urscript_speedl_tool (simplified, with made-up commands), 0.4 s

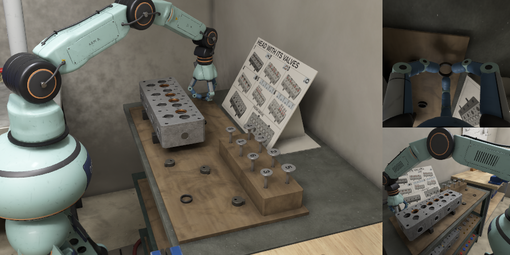R 33 650 1521, -1 100 0, 99 1 -15, 26, tips 0 -23 132, 18 10 132, -17 10 132. Base. Camera 681, -2 45 89, 100 4 0

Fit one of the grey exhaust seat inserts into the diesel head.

speedl(in_tool([-0.025, -0.063, -0.154, 0.00, 0.00, 0.00]), a=5)
rq_move(235)
set_thumb([0.000, 0.006, -0.003])
set_index([-0.007, -0.002, -0.003])
set_middle([0.005, -0.003, -0.003])
set_base([0.000, 0.000, 0.000])
